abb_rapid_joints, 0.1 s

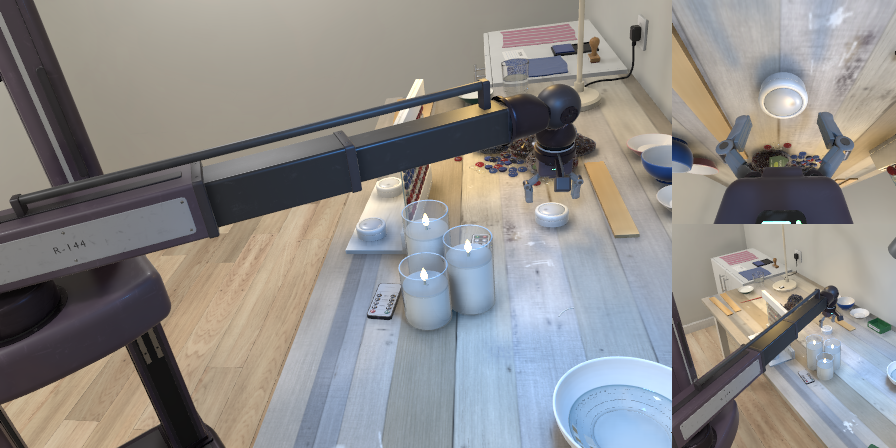R joints -71 209 240 9 -87 110, 333 897 48, -13 10 -99, -64 -77 0, 70. Torso joints 500. Camera 968 100 600, -77 41 -48, 54 82 -17
MoveAbsJ [-70.6,209.5,239.5,9.1,-86.9,110.4], vmax, fine, tool0;
g_MoveTo 70.0;
Set_torso [500.4];

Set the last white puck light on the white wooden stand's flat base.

Set_torso [487.7];
